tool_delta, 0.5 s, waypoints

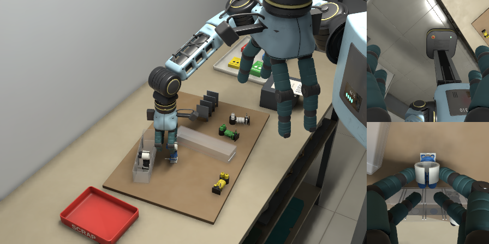R -50 968 1136, 0 100 0, -10 0 -99, 24, tips 19 -21 131, 19 19 131, -19 16 130, -19 -17 130. L 126 406 579, 0 100 0, -32 0 95, 112, tips 19 66 131, 19 -66 131, -19 -66 131, -19 66 131. Base. Camera 1040, 0 61 79, 100 0 0

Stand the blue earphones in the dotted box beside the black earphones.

R500500470500500501485t500504499i500494498m500498500r500502500 L500500500 B500500500
